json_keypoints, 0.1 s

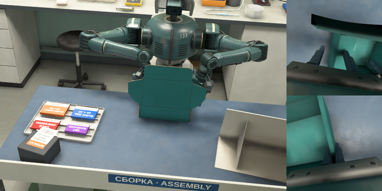R 435 -119 37, 30 -1 -95, -1 -100 0, 8. L 494 120 83, 15 -22 -96, -5 -97 22, 57. Base. Camera 1802 -17 1013, -82 -6 -57, -10 99 3
{"right": {"points": [399.2, -118.3, 151.9, 434.9, -105.0, 37.2, 434.6, -133.2, 37.3]}, "left": {"points": [475.9, 147.1, 198.1, 492.2, 83.0, 90.9, 496.2, 157.5, 74.2]}, "base": [0.0, 0.0, 0.000]}

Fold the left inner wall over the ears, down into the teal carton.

{"right": {"points": [398.0, -118.2, 145.9, 434.3, -109.0, 31.4, 434.0, -129.1, 31.5]}, "left": {"points": [468.2, 124.0, 179.3, 492.3, 69.2, 69.1, 495.6, 140.8, 58.1]}, "base": [0.1, 0.0, 0.000]}
